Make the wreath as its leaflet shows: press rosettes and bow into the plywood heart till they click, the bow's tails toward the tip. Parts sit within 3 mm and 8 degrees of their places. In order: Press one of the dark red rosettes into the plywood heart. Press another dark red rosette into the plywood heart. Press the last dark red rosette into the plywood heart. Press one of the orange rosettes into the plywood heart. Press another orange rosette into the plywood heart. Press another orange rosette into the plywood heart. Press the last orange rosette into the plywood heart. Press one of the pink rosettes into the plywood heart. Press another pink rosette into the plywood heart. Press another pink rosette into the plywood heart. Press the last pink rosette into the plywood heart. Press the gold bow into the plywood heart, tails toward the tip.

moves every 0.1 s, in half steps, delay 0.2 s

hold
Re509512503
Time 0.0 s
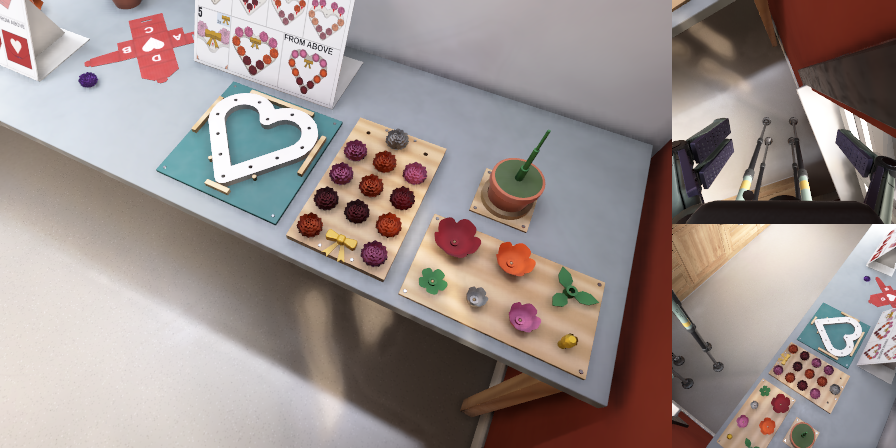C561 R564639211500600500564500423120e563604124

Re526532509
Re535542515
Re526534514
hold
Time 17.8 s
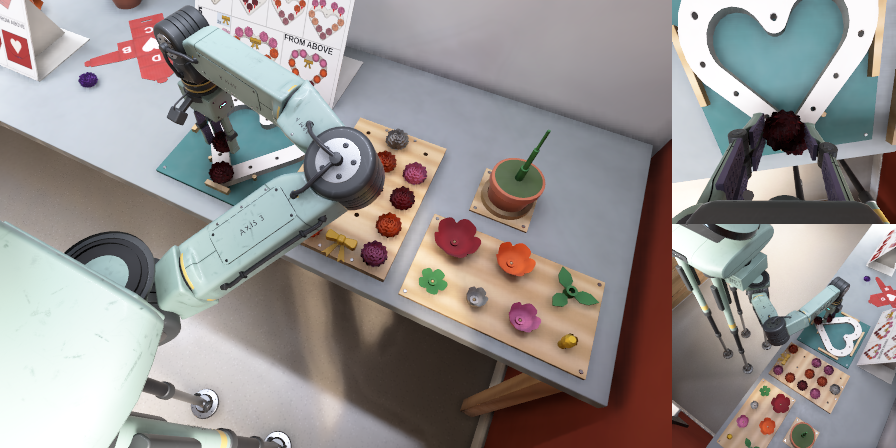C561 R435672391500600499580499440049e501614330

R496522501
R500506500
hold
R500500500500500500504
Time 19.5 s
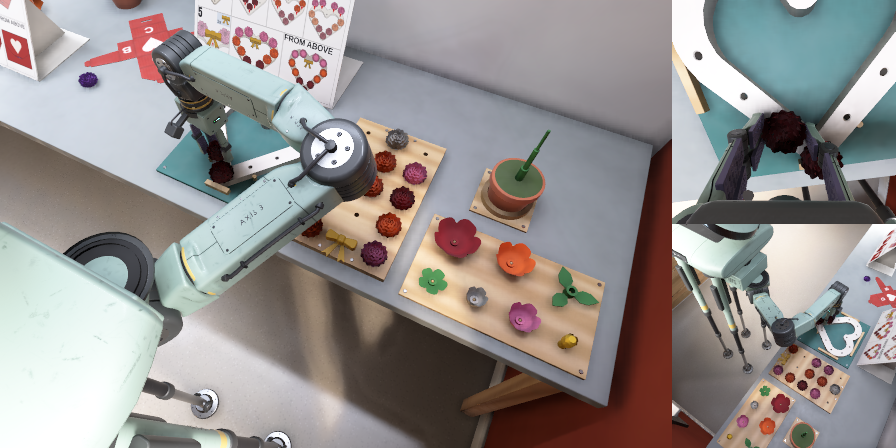C561 R432683393500600500580500440049e501619334

R503500501
R501496502500500500500
R501494502
hold
hold
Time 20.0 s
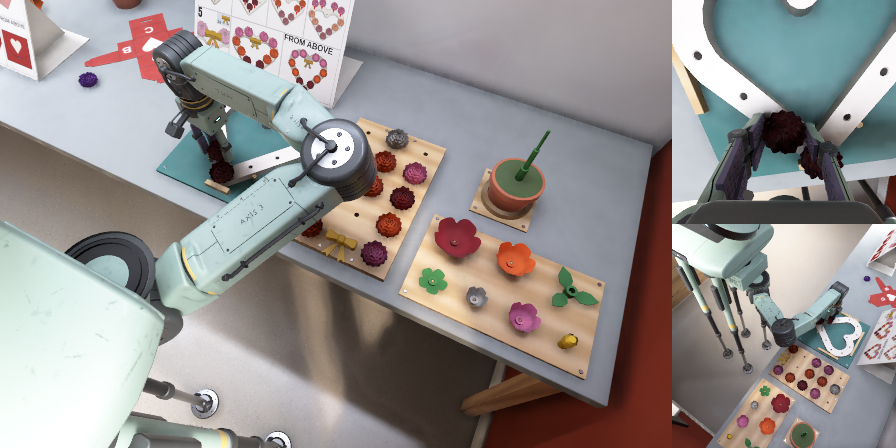C561 R432683393500600500580500440049e501618334

hold
R500502500
R500504500500500500511
R500504500
R500502500500500500500
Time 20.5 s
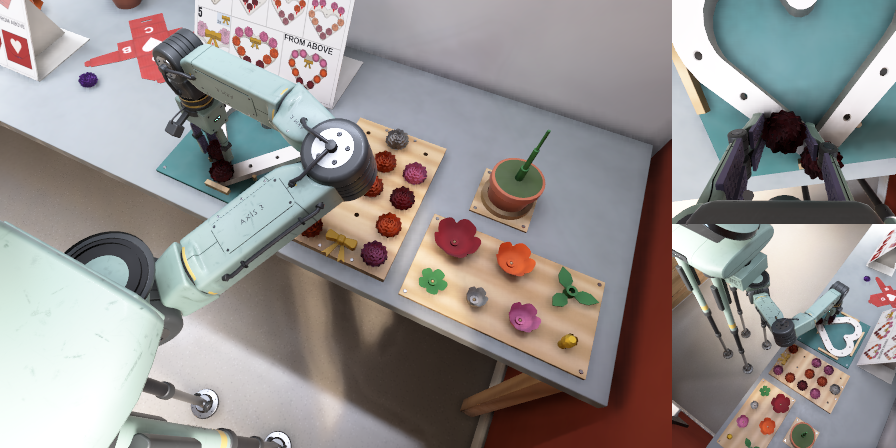C561 R432683393500600500580500440049e501619334

hold
R500496500
R500476500
R506456498
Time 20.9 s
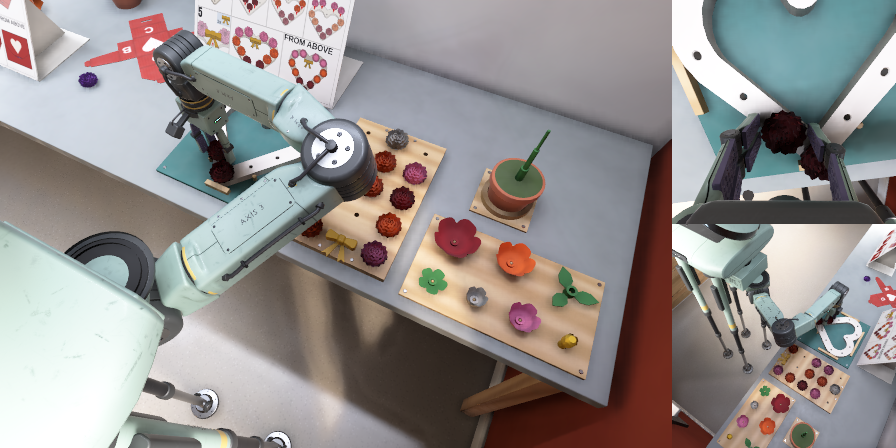C561 R432683393500600500580500440060e501619334

R528444491500504500500
R554442483500506500503
R581460476500510500500
R597486472500514500500
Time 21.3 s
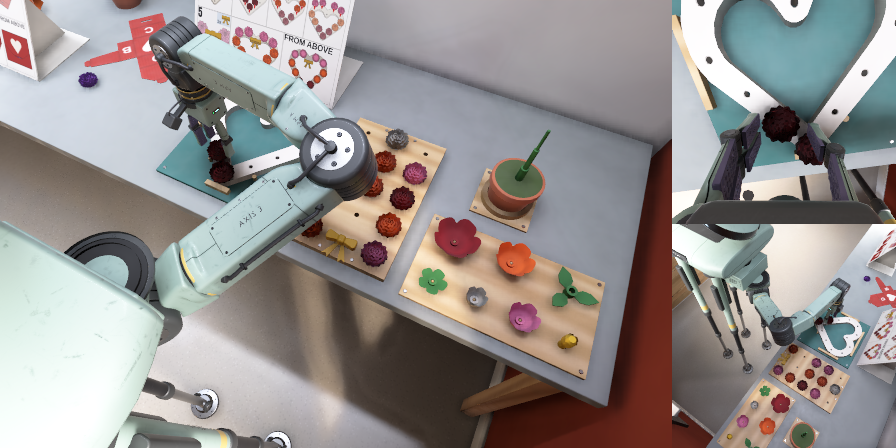C561 R436673392500600500579500439060e503614327

R607498468500516500500
R606500467499516498500
R604500468499518498500e520506419
R605502470499520498500e515506422
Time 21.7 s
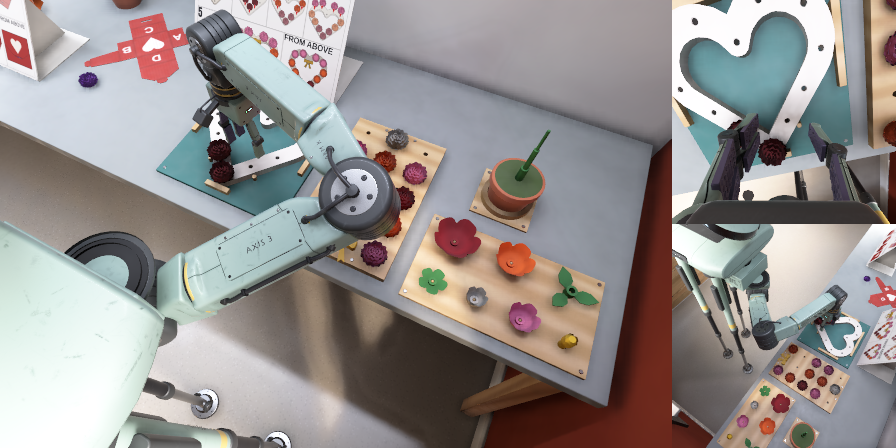C561 R458669385499600501572501431063e510617309

R605502470499522498500e511508427
R604500468499522498500
R604500468500520500500
R603500471500520500500
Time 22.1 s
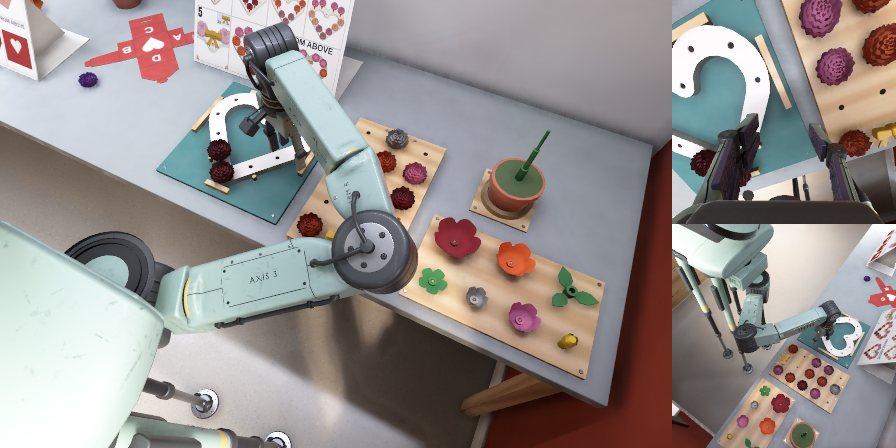C561 R481670378500600500561500421063e513619292

R603500471499520498500
R607500468499520498500
R604500468499520498500
R604502468499518498500
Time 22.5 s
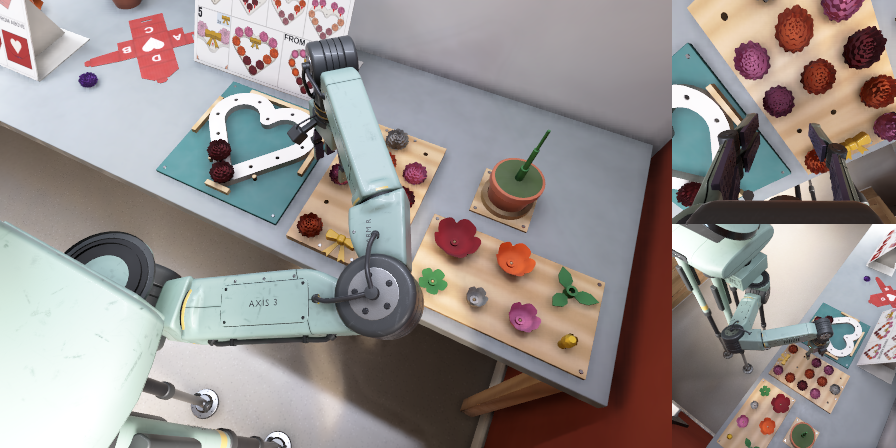C561 R503670371499600500548501412063e513622281

R602506469500516500500
R597512472500514500500
R571522480499512498500
R541528489501508497500
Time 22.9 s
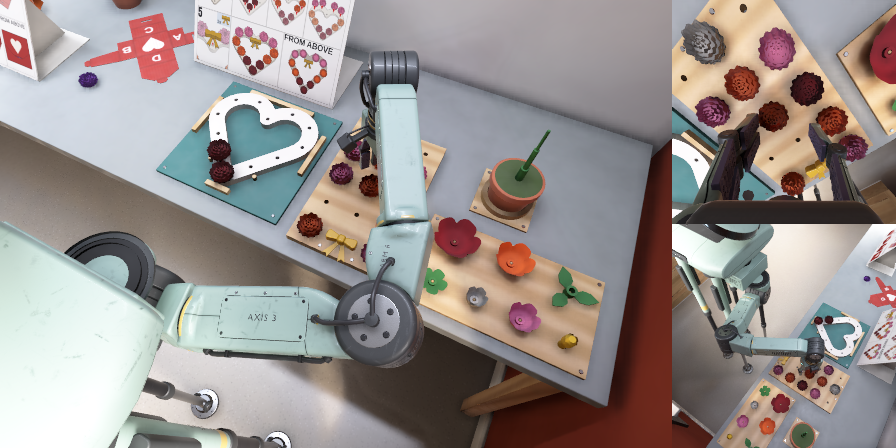C561 R526670364499600500536501407063e513625276

R517518496501504497500
hold
hold
hold
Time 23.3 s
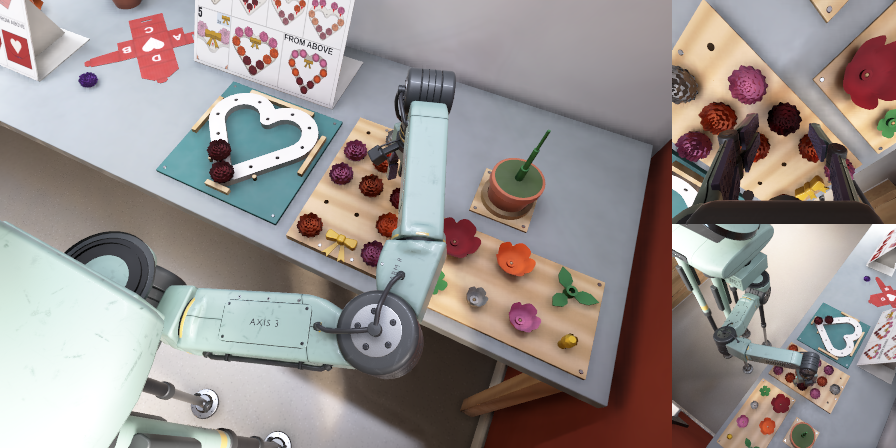C561 R534675362499600500531500405063e514627275

R500522500
R500544500
R500546500
R498532501500500500480
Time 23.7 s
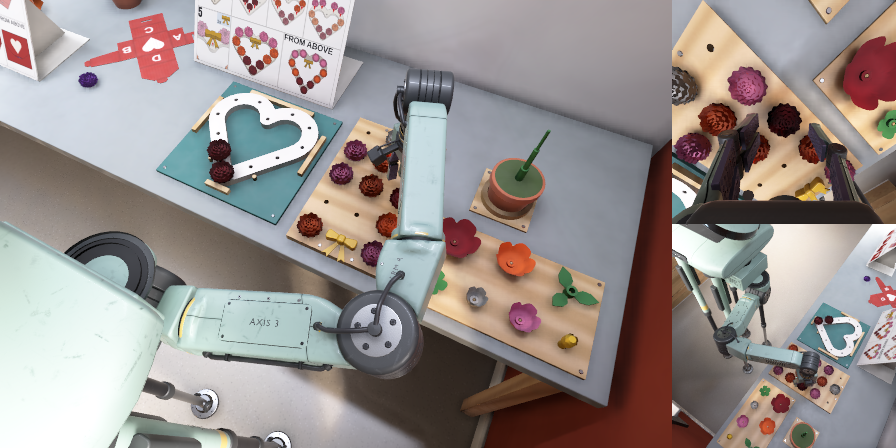C561 R534678362500600500531500405063e514629274

R498518501
R500508500
hold
hold
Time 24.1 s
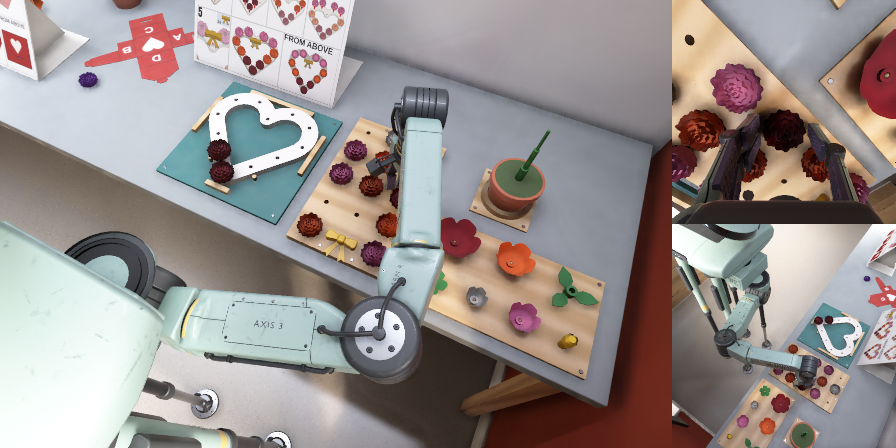C561 R534684362500600500531500405055e514631274

hold
R500500500500500500492
R500500500500500500504
hold
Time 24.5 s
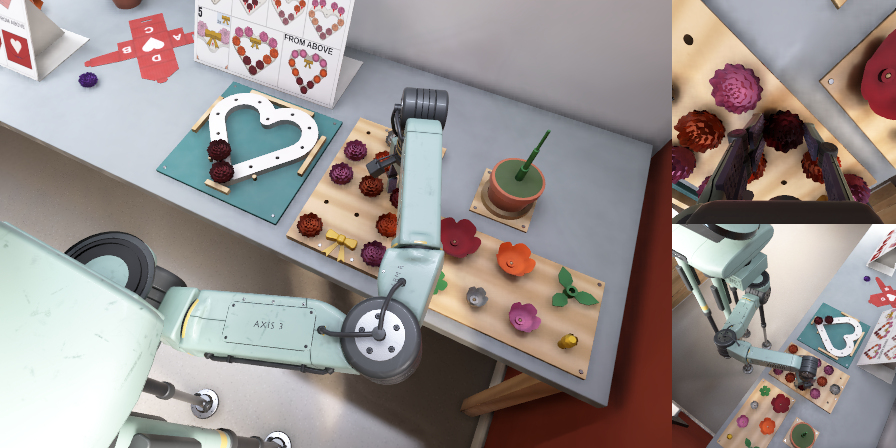C561 R534684362500600500531500405049e514631274

hold
R500478500
R497454502
R482434505
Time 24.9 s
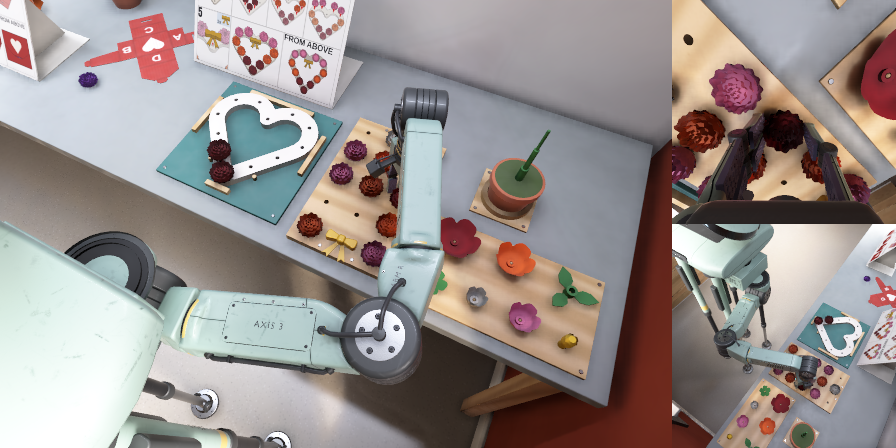C561 R534684362500600500531500405049e514631274

R462430509
R434450516
R411480522
R397494527e497478517
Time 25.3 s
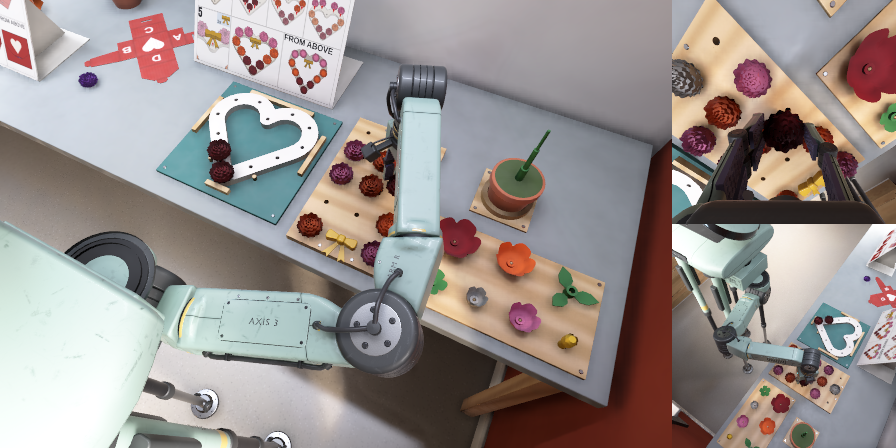C561 R528670364500600500531500405049e513623276

R397498527
R395500528
R395502528
R397502527
